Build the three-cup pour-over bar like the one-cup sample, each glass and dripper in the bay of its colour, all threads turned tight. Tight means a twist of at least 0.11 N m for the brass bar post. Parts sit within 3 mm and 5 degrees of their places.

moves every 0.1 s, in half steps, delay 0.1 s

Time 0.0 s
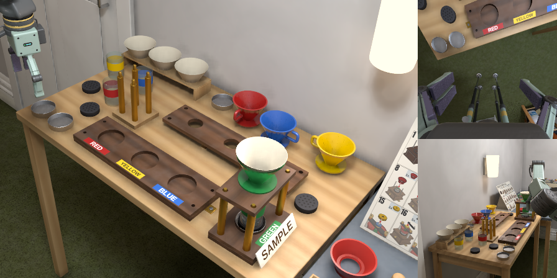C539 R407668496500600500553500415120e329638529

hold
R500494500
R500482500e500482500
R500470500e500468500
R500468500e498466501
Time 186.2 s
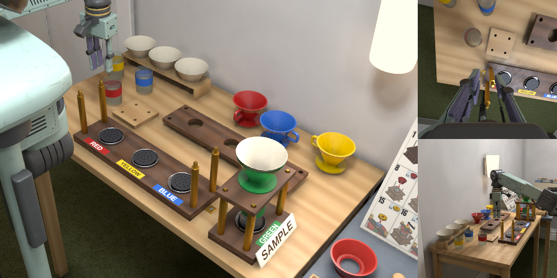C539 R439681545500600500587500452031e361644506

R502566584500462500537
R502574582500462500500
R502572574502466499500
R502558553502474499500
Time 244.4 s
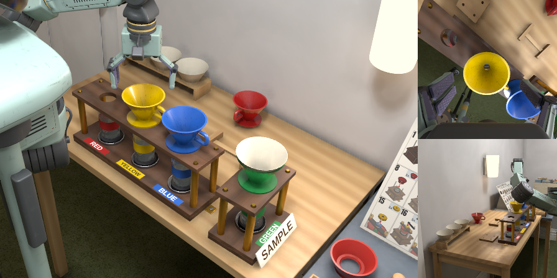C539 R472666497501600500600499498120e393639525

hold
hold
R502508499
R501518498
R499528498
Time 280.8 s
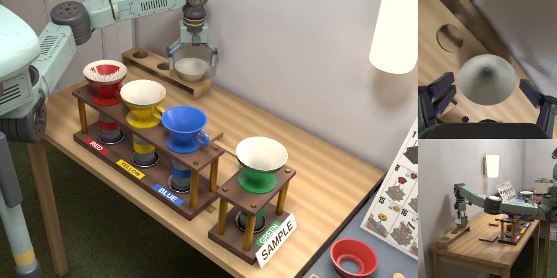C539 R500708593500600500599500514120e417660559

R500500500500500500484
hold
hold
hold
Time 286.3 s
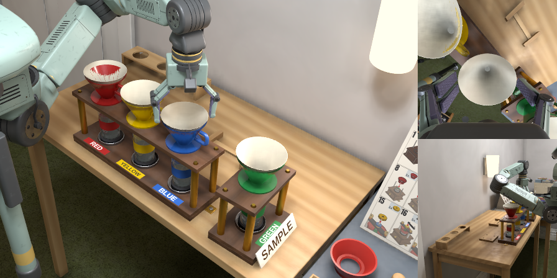C539 R498671475500600500599500514116e442633542

R500498500
R500486500
R500470500
R504452505
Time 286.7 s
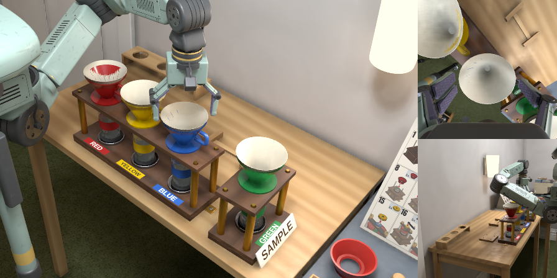C539 R498670475500600500599500514117e442633541

R512442515500500500503
R530454535
R549472557
R564486576
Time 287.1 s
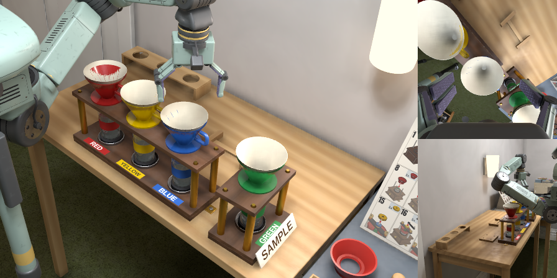C539 R502659480500600500599500514120e442630539

R571490584
R570490582
R565492578
R549494559501500498500
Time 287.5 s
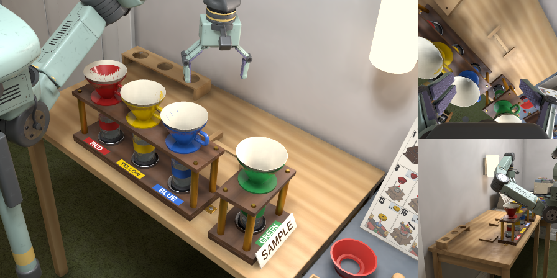C539 R516656497499600499599501514120e445632539

R533496537
R515498519
hold
hold
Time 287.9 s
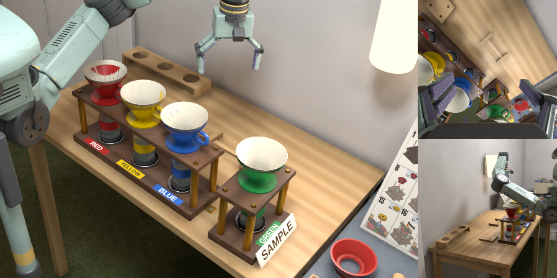C539 R522656504500600499599500514120e448633538

hold
hold
hold
hold
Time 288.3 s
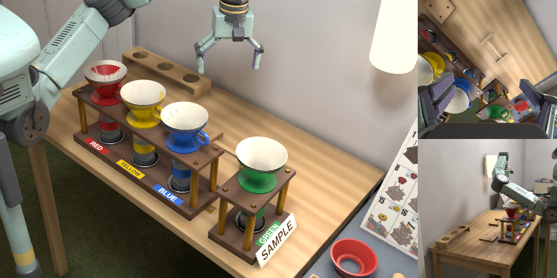C539 R522656504500600500599500514120e448633538

hold
hold
hold
hold
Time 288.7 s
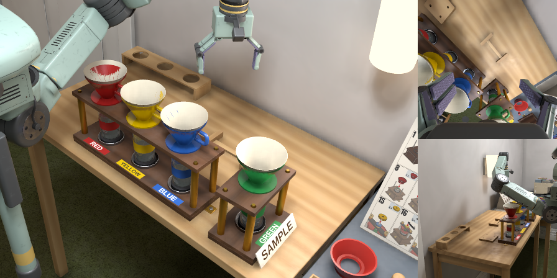C539 R522656504500600500599500514120e448633538

done
